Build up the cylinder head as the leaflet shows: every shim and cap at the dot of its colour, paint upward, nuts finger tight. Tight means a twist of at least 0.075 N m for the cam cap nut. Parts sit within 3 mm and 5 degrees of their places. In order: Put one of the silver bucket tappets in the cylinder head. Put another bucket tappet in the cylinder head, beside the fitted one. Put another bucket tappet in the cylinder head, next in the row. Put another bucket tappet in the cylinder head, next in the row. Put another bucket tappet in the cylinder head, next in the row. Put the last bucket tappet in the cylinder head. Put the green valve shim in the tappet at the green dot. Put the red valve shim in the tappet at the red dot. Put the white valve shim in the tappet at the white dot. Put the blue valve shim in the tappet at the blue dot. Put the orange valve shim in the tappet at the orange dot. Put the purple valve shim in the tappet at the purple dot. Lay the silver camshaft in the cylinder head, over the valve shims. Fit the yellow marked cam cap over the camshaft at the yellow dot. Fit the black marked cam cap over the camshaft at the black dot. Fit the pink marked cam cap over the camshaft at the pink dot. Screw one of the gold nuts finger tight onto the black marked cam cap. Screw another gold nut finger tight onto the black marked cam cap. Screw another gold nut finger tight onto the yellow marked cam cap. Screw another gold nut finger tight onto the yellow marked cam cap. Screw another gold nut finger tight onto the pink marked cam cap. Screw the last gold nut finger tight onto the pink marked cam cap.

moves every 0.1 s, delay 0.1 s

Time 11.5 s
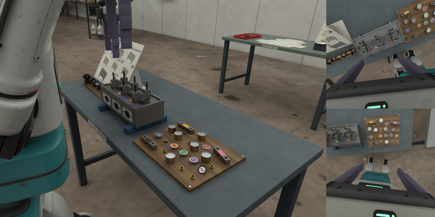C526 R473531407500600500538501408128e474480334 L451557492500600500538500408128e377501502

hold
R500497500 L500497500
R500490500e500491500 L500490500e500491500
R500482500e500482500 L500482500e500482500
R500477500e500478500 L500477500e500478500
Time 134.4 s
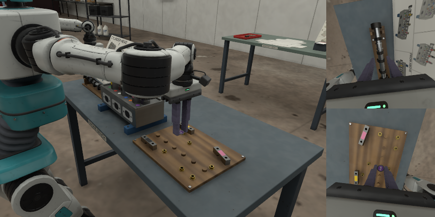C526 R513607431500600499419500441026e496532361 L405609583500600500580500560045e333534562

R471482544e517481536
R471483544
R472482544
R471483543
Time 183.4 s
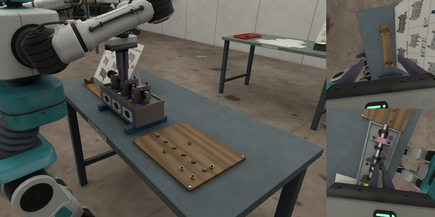C526 R460585496499600500416499446012e495507431 L399577570500600500581500559128e326525560

R500501500500558499500
R500501500500558499500
R500501500500558500500e493486499
R500500500500559500500
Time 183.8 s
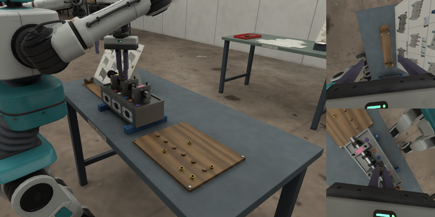C526 R460585496500600500405500531012e493502431 L399577570500600500581500559128e326525560

R500500500500559499500
R500500500500558499500
R500500500500558499500
R500500500500558499500e489483501
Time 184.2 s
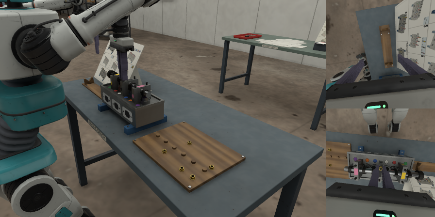C526 R460585496500600500465500594012e489496431 L399577570500600500581500559128e326525560

R500500500500558499500
R500500500500555500510
R500500500500534500507
hold
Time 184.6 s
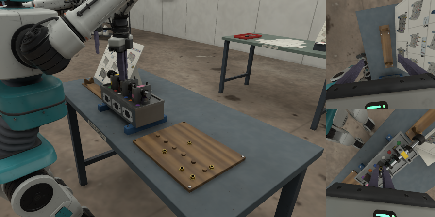C526 R460585497500600500544500590012e485490431 L399577570500600500581500559128e326524560

R500500500500502500500
hold
hold
R500500500500495500500
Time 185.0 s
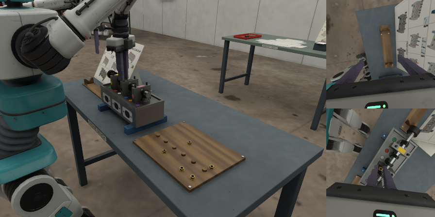C526 R460585496500600500548500588019e485490431 L399577570500600500581500559128e326524560

R500500500500475500500
R500500500500454500500
R501500500500445500500
R501500500500443500500e508513500
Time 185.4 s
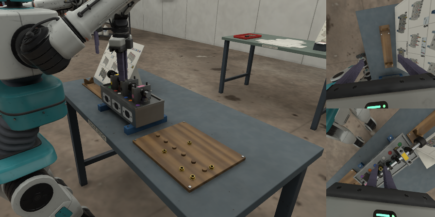C526 R460585496500600500514500599019e487493431 L399577570500600500581500559128e326524560

R500501500500443500500
R500500500500443500500
R500500500500443500500
R500500500500443500500
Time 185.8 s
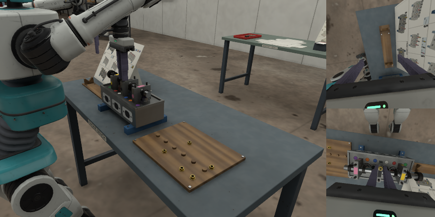C526 R460585496500600500425500567019e492501431 L399577570500600500581500559128e326525560

R500500500500443500500e506511501
R500500500500443500500
R500501500500443500500
R500501500500442500500
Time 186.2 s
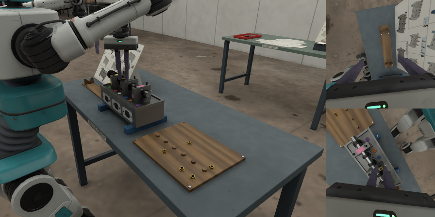C526 R460585496500600500401500486019e495506431 L399577570500600500581500559128e326524560

R500500501500442500500e503509501
R500500500499443500500
R500500500499443500500
R500500500500443501500
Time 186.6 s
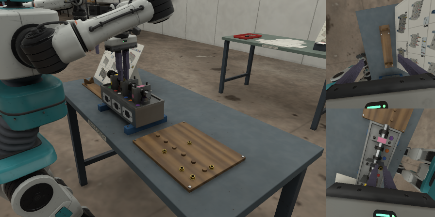C526 R460585496500600500448500415019e496511431 L399577570500600500581500559128e326524560

R500500500500443501500e502508501
R500500500500443500500
R499500500500443500500
R500500500500443500500
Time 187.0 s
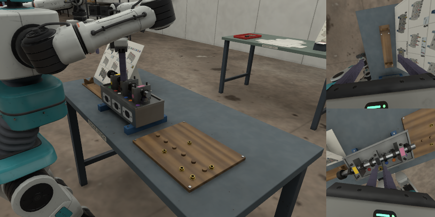C526 R460585497500600500521500402019e497514431 L399577570500600500581500559128e326525560

R500500500500443500500e501506501
R500500500500443499500
R500500500500442499500
R500500500499446500481
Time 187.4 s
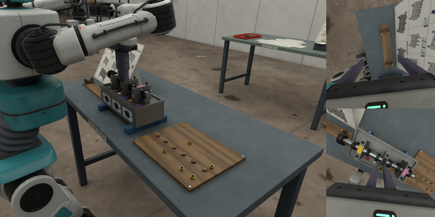C526 R460585496500600500588500453019e498517432 L399577570500600500581500559128e326525560

R500500500499467500500
R500501500500489500500
hold
hold
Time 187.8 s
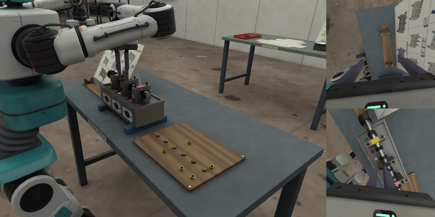C526 R460585496500600500600500503013e499520432 L399577570500600500581500559128e326525560

hold
hold
hold
R500500500500524500500e499493499
R500500500500548500500
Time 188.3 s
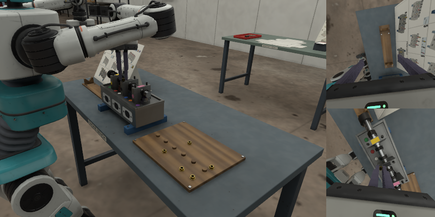C526 R460585496500600500600500498012e499520432 L399577570500600500581500559128e326525560

R500500500500557500500
R500500500500557500500
R500500500500557500500e498491499
R500500500500557500500
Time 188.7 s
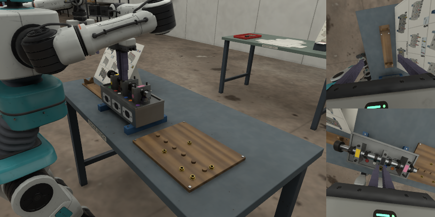C526 R460585496500600500555500417012e498516432 L399577570500600500581500559128e326525560

R500500500500557499500
R500500500500557499500
R500500500500558500500e497489499
R500500500500558500500
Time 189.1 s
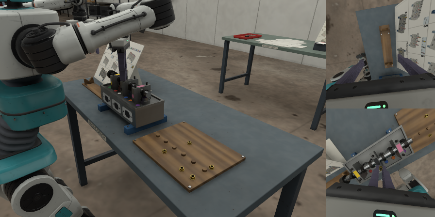C526 R460585496500600499482499402012e497513432 L399577570500600500581500559128e326525560

R500500500500557499500
R500500500500557500500
R500500500501557500500e496488498
R500500500501557499500
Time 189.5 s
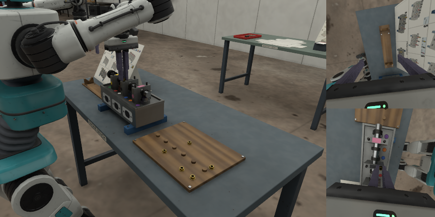C526 R460586496499600500408499460012e495507431 L399577570500600500581500559128e326524560

R500500500500557499500
R500500500500557500500
R500500500500558500500e493486500
R500500500500558499500
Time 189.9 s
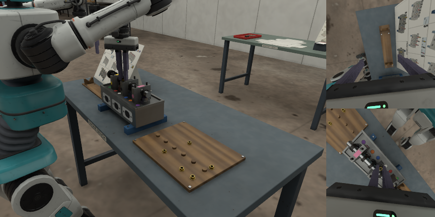C526 R460586496499600500411500545012e493502431 L399577570500600500581500559128e326524560

R500500500500557499500
R500500500500557500500
R500500500500557500500e490485500
R500500500500557500500
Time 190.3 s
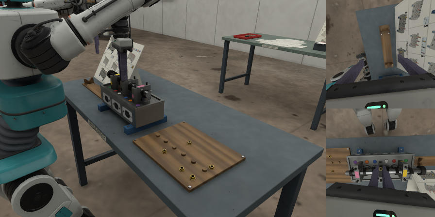C526 R460586496500600500477500597012e489496431 L399577570500600500581500559128e326525560

R500500500500557500500
R500500500500553499510
R500500500500533499507
R500500500500512500500
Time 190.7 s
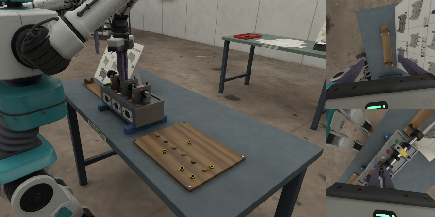C526 R460586497500600500547500589012e485491431 L399577570500600500581500559128e326525560

hold
hold
hold
R500500500500496500500
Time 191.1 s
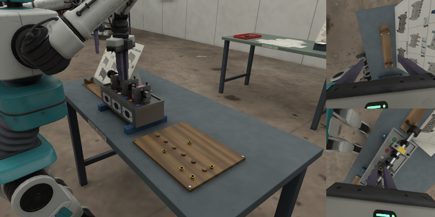C526 R460586497500600500548500588019e485491431 L399577570500600500581500559128e326525560

R500500500499475500500
R500500500499454500500
R501500500500445500500e510513499
R501500500500443500500
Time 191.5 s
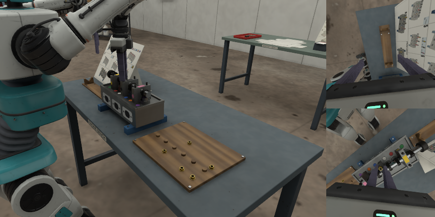C526 R460586497500600500492500600019e489495431 L399577570500600500581500559128e326525560

R500500500500442500500
R500500500500443501500
R500500500500443501500e507512499
R500500500500443500500
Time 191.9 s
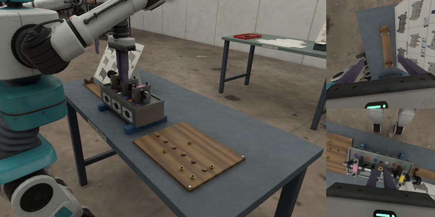C526 R460586496500600500419500558019e492501431 L399577570500600500581500559128e326525560

R500500500500443500500
R500500500500443500500
R500500500500443500500
R500501500500443500500e504509501
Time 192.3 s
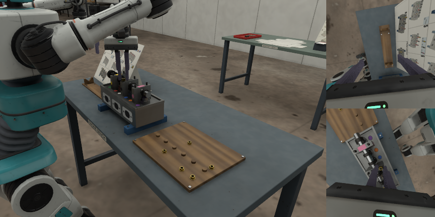C526 R460585496500600500403500475019e495507431 L399577570500600500581500559128e326525560

R500501500500443500500
R500500500500443500500
R500500500499443500500
R500500500499442500500e502508501
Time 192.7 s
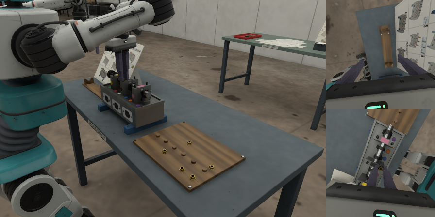C526 R460586496500600500457500410019e497512431 L399577570500600500581500559128e326524560

R500500500500442500500
R500500500500443500500
R500500500499443500500
R500500500499443500500e501506502
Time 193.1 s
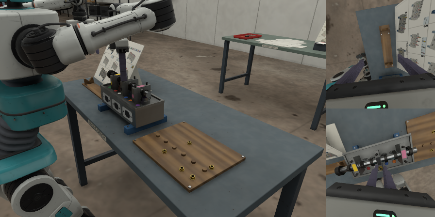C526 R460586496500600500542500409019e498516432 L399577570500600500581500559128e326525560

R499500500500443500500
R500500500500443500500
R500500500499443500500
R500500500499447500481e501505501
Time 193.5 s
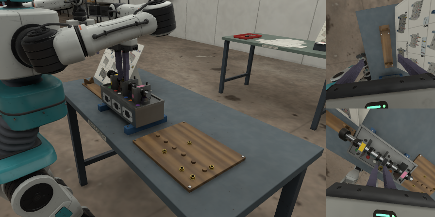C526 R460585496500600500596500473019e499519432 L399577570500600500581500559128e326524560

R500500500500467500500
R500500500500488500500
hold
hold
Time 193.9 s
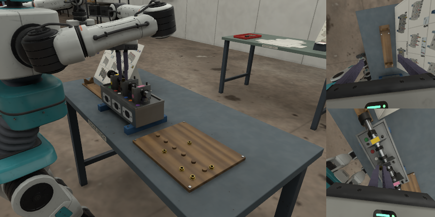C526 R460585496500600500600500503012e499520432 L399577570500600500581500559128e326524560

hold
R500500500500525500500
R500500500500549500500
R500501500500556500500e498491499
R500501500500557500500
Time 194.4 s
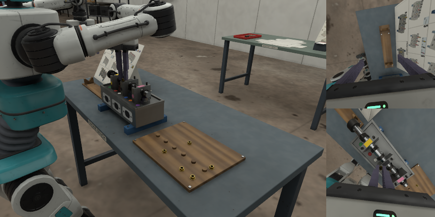C526 R460585496500600500590500457012e498517432 L399577570500600500581500559128e326524560

R500501500500557499500
R500501500500557499500
R500501500500557500500
R500500500501558500500e498490498
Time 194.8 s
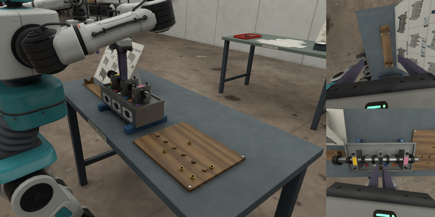C526 R460586496500600499526499403012e497515432 L399577570500600500581500559128e326525560

R500500500501558500500
R500501500500557500500
R500500500500557500500e496489499
R500501500500557500500
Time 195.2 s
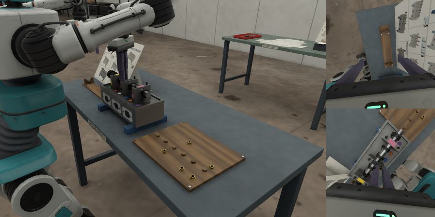C526 R460586496500600499442499418012e496510431 L399577570500600500581500559128e326525560

R500501500500557500500
R500501500500557499500
R500501500500557499500e495487499
R500501500500557499500
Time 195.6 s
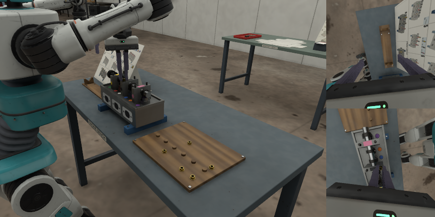C526 R460586496500600500400500492012e494505431 L399577570500600500581500559128e326525560

R500501500500557499500
R500501500500558500500
R500501500500558500500e492485499
R500501500500557499500
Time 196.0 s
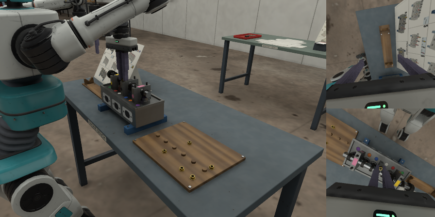C526 R460586496499600500423500563012e493502431 L399577570500600500581500559128e326525560

R500501500500557499500
R500501500500557500500
R500501500500557500500
R500501500500553499510
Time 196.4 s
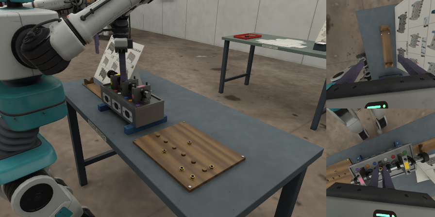C526 R460586496500600500499500600012e489495431 L399577570500600500581500559128e326525560

R500500500500533499507
R500500500500512500500
hold
R500500500500495500500
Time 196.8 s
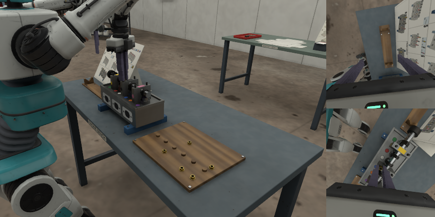C526 R460586496500600500548500588022e486492431 L399577570500600500581500559128e326525560

R500500500500475500500
R500500500500454500500e508510500
R501500500500445500500
R500500500500443500500
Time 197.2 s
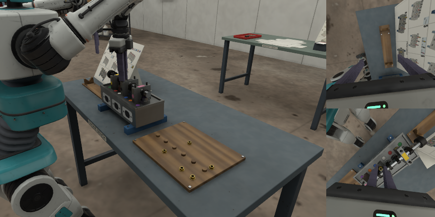C526 R460586496500600500503500600019e489496431 L399577570500600500581500559128e326524560

R500500500500443500500
R500500500500443500500
R500500500500443500500
R500500500500443500500e505511501
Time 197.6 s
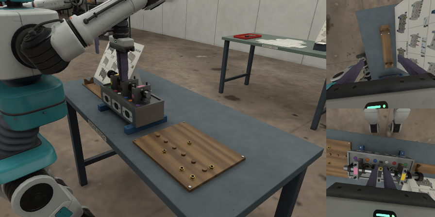C526 R460586496500600500426500567019e493502431 L399577570500600500581500559128e326525560

R500500500500442500500
R500500500500442500500
R500501500500443500500
R501501501500443500500e503509502
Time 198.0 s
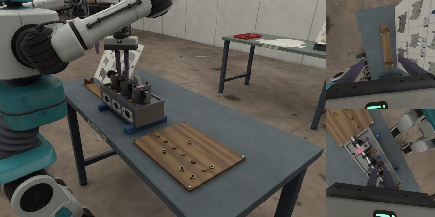C526 R460586496500600500400500496019e495506431 L399577570500600500581500559128e326525560

R500500500499443500500
R500499500499443500500
R500500500500443500500
R500501500500443500500
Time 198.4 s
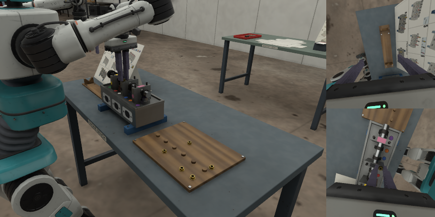C526 R460586496500600499438500421019e496511431 L399577570500600500581500559128e326524560

R500500500500443500500e502508501
R500500500500443500500
R500500500499443500500
R499500500499443500500e501506502
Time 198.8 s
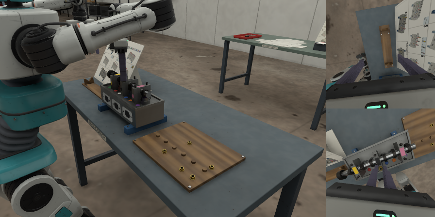C526 R460586496500600500531500405019e498516432 L399577570500600500581500559128e326525560

R500500500500442500500
R500500500500442500500
R500501500499443500500
R500500500499447500481e500505502
